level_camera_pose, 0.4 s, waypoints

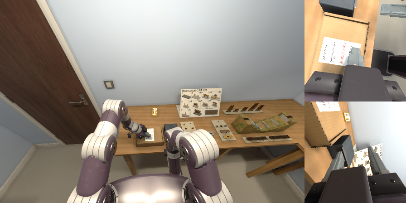R 121 774 383, -6 21 98, -1 -98 21, 60. L -26 794 433, 61 79 5, 7 1 -100, 0. Base. Camera 915, 0 69 72, 100 0 0
R530694346494521598499402521060 L494698358561579505507501400000 B500500500

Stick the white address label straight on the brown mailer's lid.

R530693346 L480684356561579504507500400070
